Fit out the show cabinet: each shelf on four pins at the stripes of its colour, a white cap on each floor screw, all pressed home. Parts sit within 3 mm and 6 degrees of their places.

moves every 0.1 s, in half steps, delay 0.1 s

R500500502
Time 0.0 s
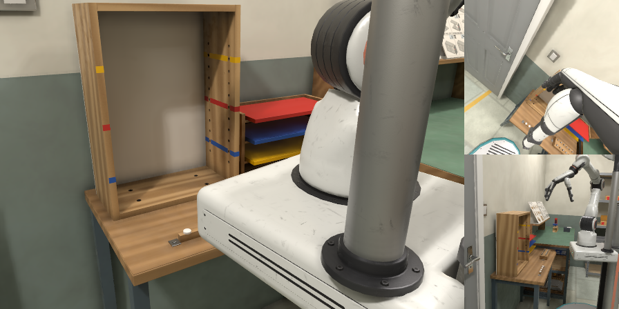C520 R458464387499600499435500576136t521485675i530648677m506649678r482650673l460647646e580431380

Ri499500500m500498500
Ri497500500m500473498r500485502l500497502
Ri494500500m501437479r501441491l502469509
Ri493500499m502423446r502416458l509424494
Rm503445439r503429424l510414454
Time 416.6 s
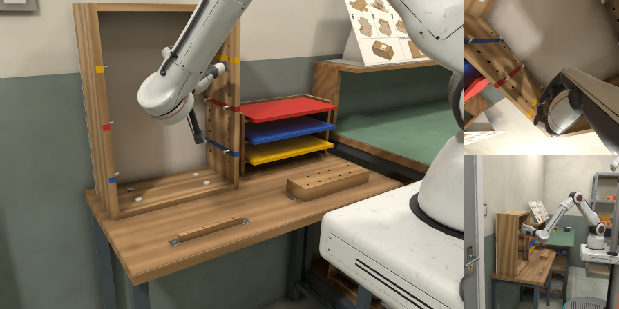C520 R490530499567474569431513572000t524552654i526579656m509562600r486558589l470557580e532461400

R504490526506494476500
R513496516503498484500
R513498510
R513498506500498500500
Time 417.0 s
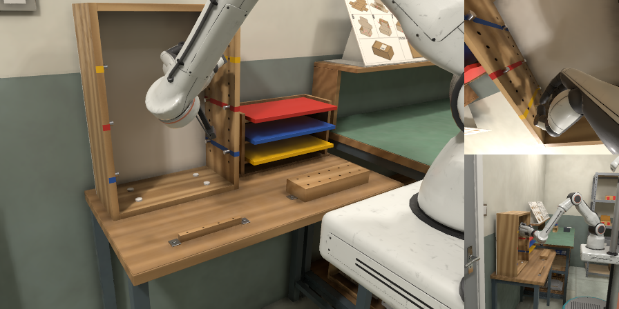C520 R490527504560461570433521571000t524552654i526579656m509562600r486558589l470557580e531463404

R511500505
hold
hold
hold
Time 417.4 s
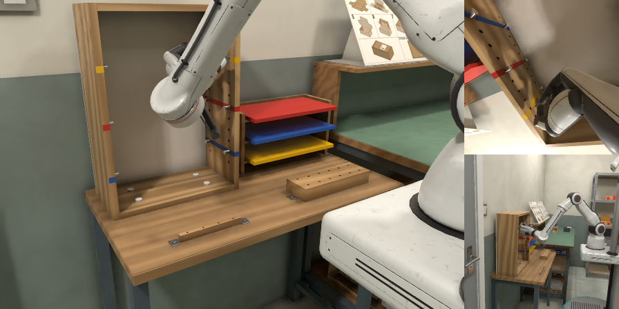C520 R491528505560461570432521570000t524552654i526579656m509562600r486558589l470557580e532462404

hold
hold
R504496500
hold
R504498500
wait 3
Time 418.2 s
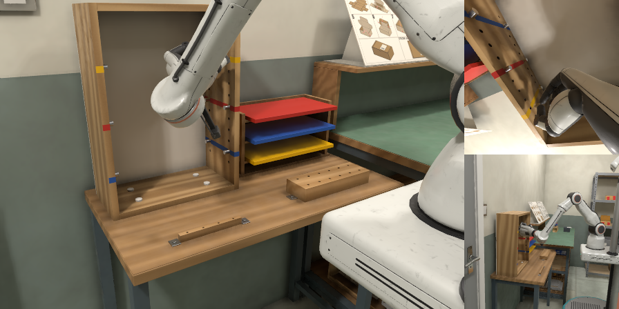C520 R492528505560461570432521570000t524552654i526579656m509562600r486558589l470557580e532462404

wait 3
R507498503503514499500
R513500506504524495500
R511502505502518496500
hold
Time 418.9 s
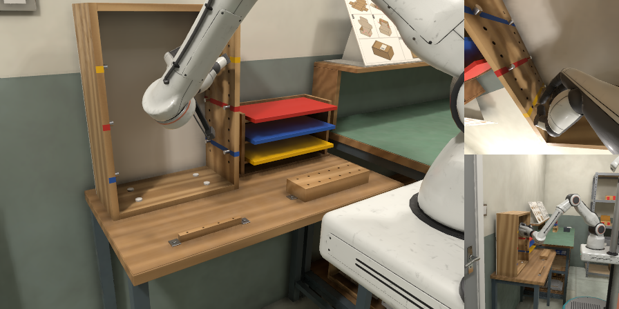C520 R493528506566459563440522577000t524552654i526579656m509562600r486558589l470557580e530465406

hold
hold
hold
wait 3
R502500501t501504498i501497499m500500499r499500499
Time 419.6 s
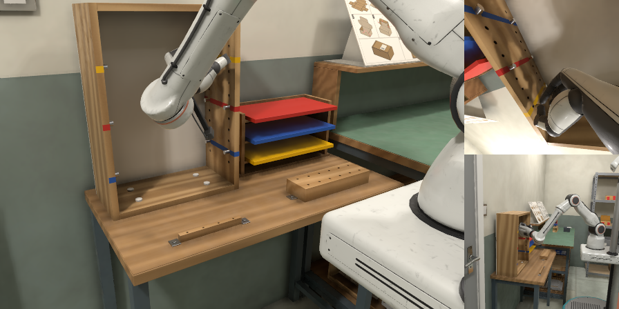C520 R493528505567459562441522578000t524552654i526579656m509562600r486558589l470557580e529466406

Rt501506497i501495498m500500496r499500496l500501497
R506500502t501507497
R510498502m500500496r500501496l501501497
R514498504m500500496r500501496l501501497
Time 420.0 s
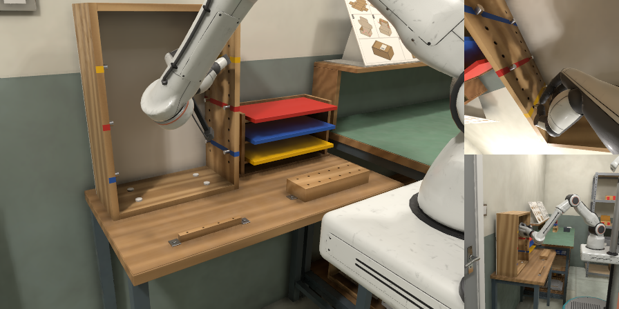C520 R494528506567459562441522578000t525553654i526579657m509562596r486558586l469558577e529466407

R515498506m500500496r500501496l500501497
R515498506i501494497m500501496r500501496l500501497
R515496504t501507497i501493497l500501497
R515496504t501508496i501492496m500502498r500502498
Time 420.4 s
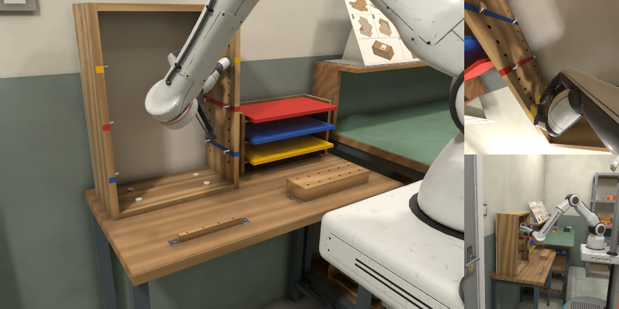C520 R495528507567459562441522577000t524553654i526579657m509562592r486559582l469559574e530466407

Rt502510496i502491496
Rt502511495i502489495m500501499
R511496505t502512494i502488494
Rt503516492i503485492l500500501
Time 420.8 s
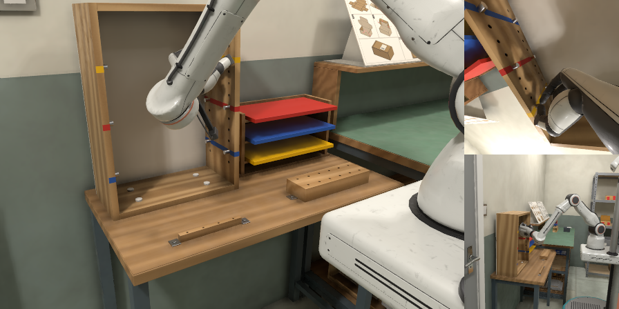C520 R495528507566459563440522577000t524553654i526579656m509564589r486561580l469560572e530465407

R515496506t504524487i505478487m500500501
R518496508t504526486i505476485
R523496508m499500500l501500500
R520496509t505526485m500500499
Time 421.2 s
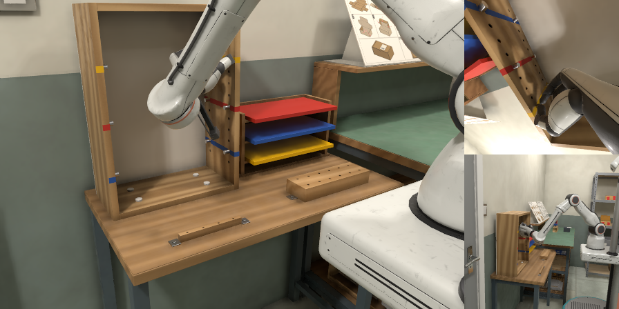C520 R496528507567459563440522577000t524553654i526579657m509564590r486561580l468560573e530465407

R522498509
R525498508
hold
hold
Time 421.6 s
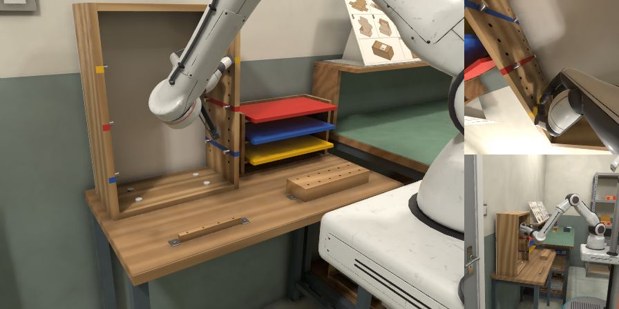C520 R496528507566459563440521577000t523554654i526580657m509564589r486561580l469560573e531465407

R514498504500502500500t502513494i502486493
R504500500500500500500t501500500i500499500
R501500498t500499500i500501500
R501498498t500498500i500502500
R496498494t500497500i500503500
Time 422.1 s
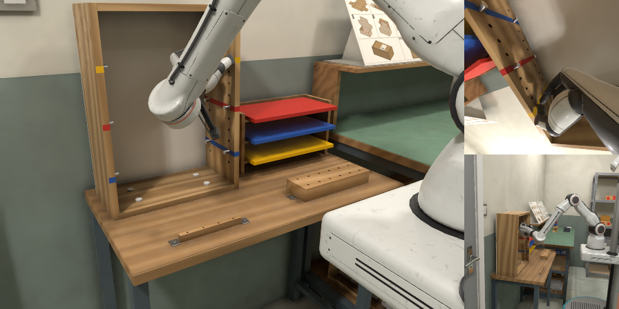C520 R496528507566459563440521577000t524553654i526580657m509564589r486561580l469560573e530465407

R490496487t500497500i500503500
R495490481t501493500i499508500m500498507r500498505l500500503
R506486481m500497510l501497507
R513486486m500497511r500496506l502495506
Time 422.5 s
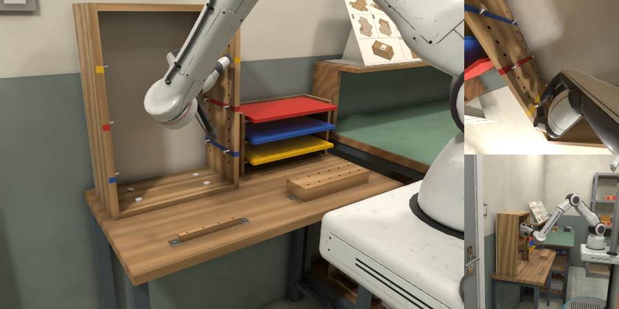C520 R495527504566459563440522577005t524548654i525586657m509562593r486559582l469559574e530465406

R513492495i500501500m499500509r500498507l501497506
R513496499r500499506l500500504
R514498504m500501503r500501505l500501504
R517498507m500501502r500500503l500500503
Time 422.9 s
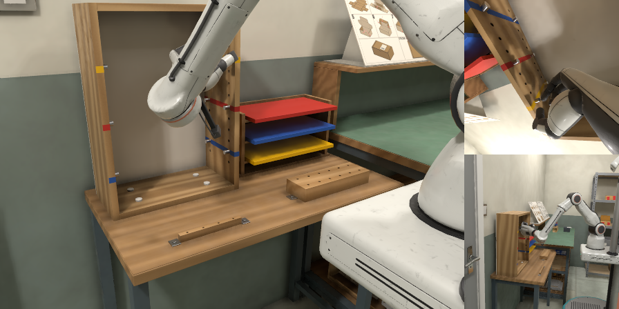C520 R497526503566459563440522577009t524545654i525589657m509561604r486557591l469556582e532463405

R520498509r500500503
R527498509
R530498511m500500501
hold
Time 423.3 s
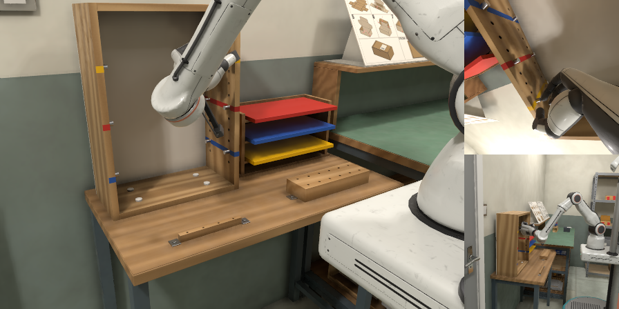C520 R497526504565459564438521576010t524545654i525589655m509562605r486557594l469556584e533462405

Ri499500503
R526500511i499500504
hold
R528500510
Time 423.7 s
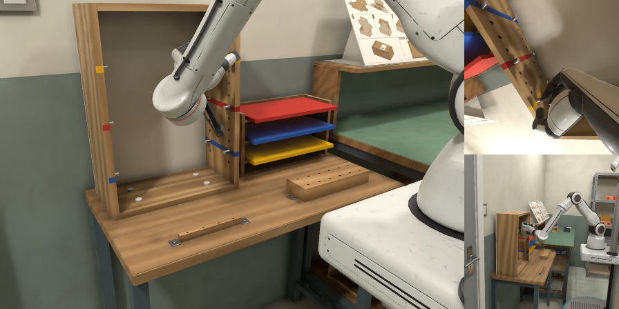C520 R497526504565460565438521575009t524545654i525589654m509562605r486557594l469556584e533461405

Ri499500505
Ri499500505
Ri499500505
Ri499500505
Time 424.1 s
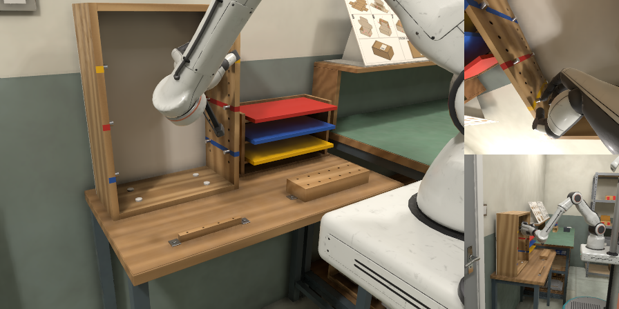C520 R497526504565460565438521575009t524545654i525589655m509562605r486557594l469556584e533461405

hold
hold
R534502512
R537500516
hold
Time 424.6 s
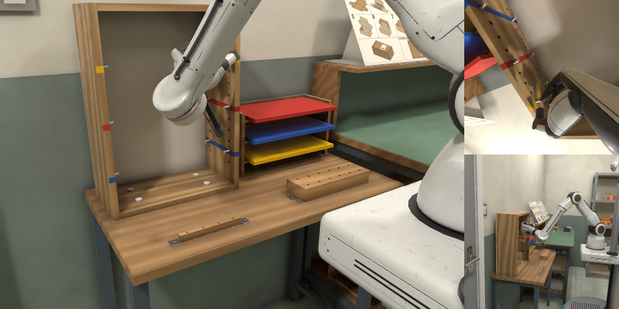C520 R497526504564460565437521575009t524545654i525589656m509562605r486557594l469556584e533461405

R539502515i499501505
hold
Ri499502505
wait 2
R521500507501504498500
R504500500500500500500
R497498497
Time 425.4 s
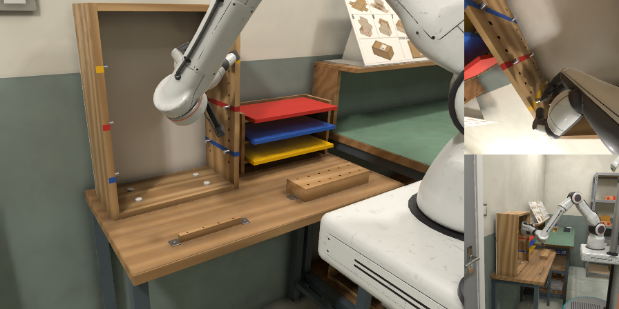C520 R497526504564460566437521575009t524545654i525589657m509562605r486557594l469556584e534461405

R493498495
R481496488i499503502
R471496481i500501499
R478498484i500499497
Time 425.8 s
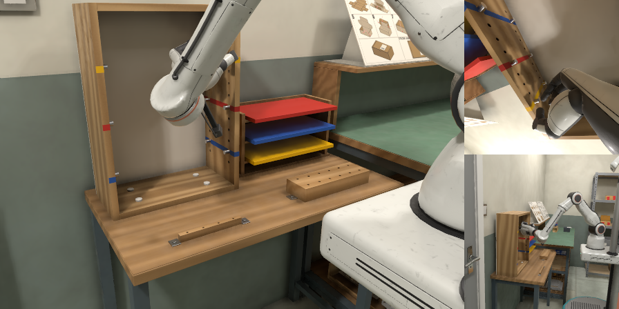C520 R495526503564460565437521575010t524545654i524590661m509562605r486557594l469556584e532462404

Ri501498496
hold
hold
B499500500
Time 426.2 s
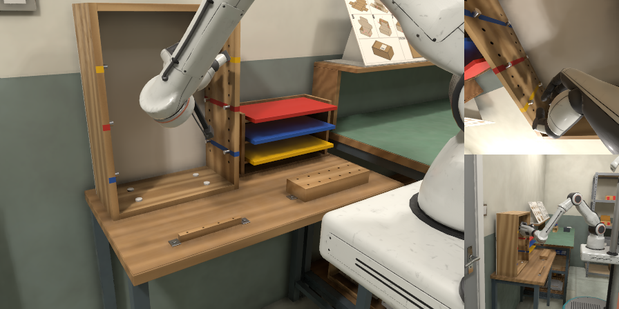C520 R491526501564460565437521575009t524545654i525589657m509562606r486557594l469556584e531463403

B490500500
B475500500
B460500500
B454500500
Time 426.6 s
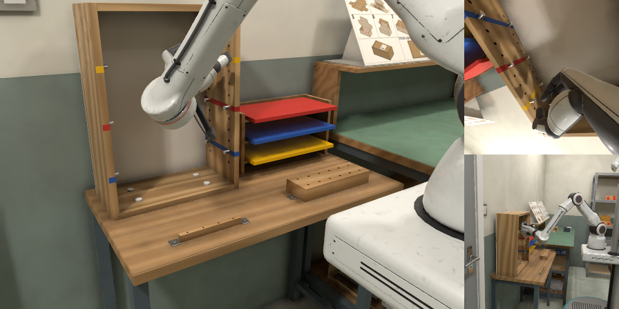C520 R494526497564460565437521575009t524545654i525589656m509562606r486557594l469556584e533463399

B457500500
B467500500
B484500500
hold
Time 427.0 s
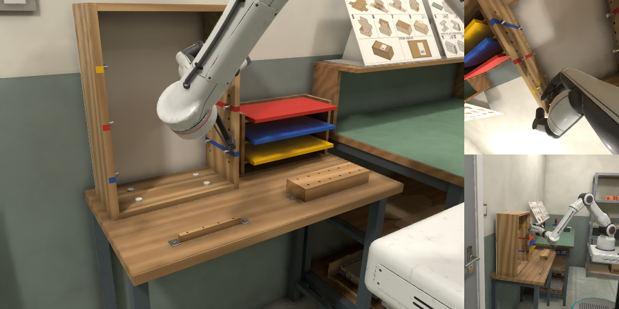C520 R504525480564460565437521575009t524545654i525589656m509562606r486557594l469556584e542463383

hold
hold
hold
hold
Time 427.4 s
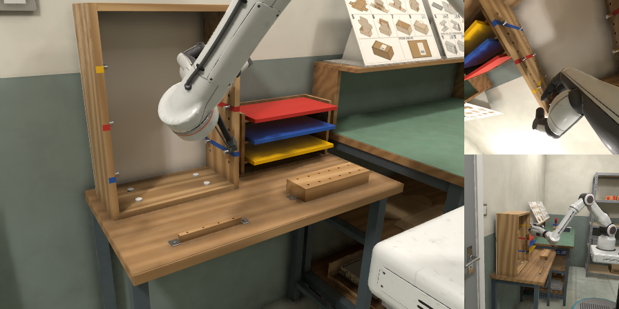C520 R503526481564460565437521575009t524545654i525589656m509562606r486557594l469556584e543463383

hold
hold
hold
Rt500497504i499505506m500500503
Rt500484516i497520518m499503523r499498512l501500502
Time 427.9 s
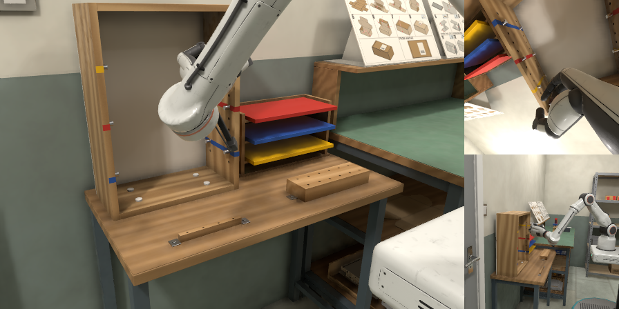C520 R504526480564460565437521575009t524545654i525589657m509562606r486557594l469556584e543463383

Rt500467522i497541521m497529556r498510549l503496527
Rt500451516i503549512m495561563r495552574l497523562
Rt499458505i505536502m496574546r497587562l490573563
Rt497474499i507513499m500553516r498579528l486588533
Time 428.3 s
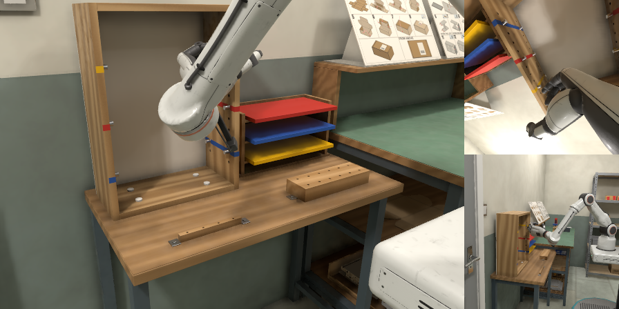C520 R504526480564460565437521575097t524502678i524638679m505604670r483584661l470562634e543463383

Ri504505499m502531502r501537504l493564500
Rt498496499m502514499r500516498l501522493
Rl501510495
hold
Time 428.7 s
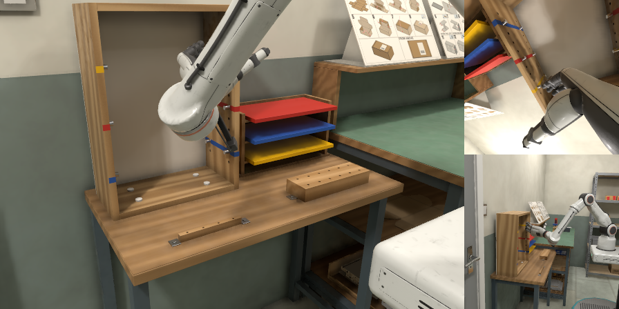C520 R504526480564460565437521575136t521485675i529648677m506648678r482646674l461641649e543463383

Rl499506497
hold
hold
hold
hold
